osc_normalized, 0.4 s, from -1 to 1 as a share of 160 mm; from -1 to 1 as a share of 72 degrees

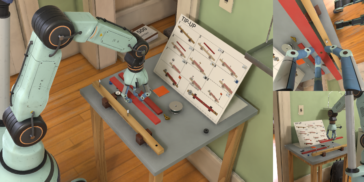R 393 92 138, 0 0 -100, -73 69 0, 27, tips 0 -21 146, 23 14 146, -15 7 145. Base. Camera 1 -1025 1274, 24 69 -68, 94 -33 0

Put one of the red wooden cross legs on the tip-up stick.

[-0.041, 0.014, -0.075, 0.000, 0.000, 0.000, 0.82, 0.000, 0.000, 0.000, 0.000, 0.000, 0.000, 0.000, 0.000, 0.000, 0.000, 0.000, 0.000]
